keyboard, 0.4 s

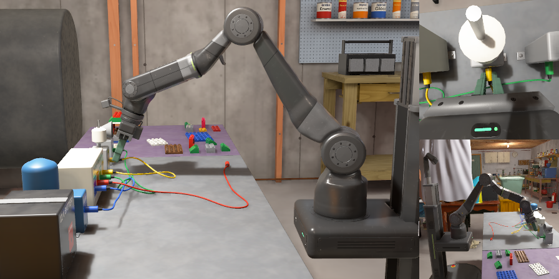R -288 375 1577, -37 93 -3, -7 0 100, 13. Base. Camera 1189, 0 20 98, 100 1 0

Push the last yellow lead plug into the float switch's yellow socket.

> a6 j1 x13
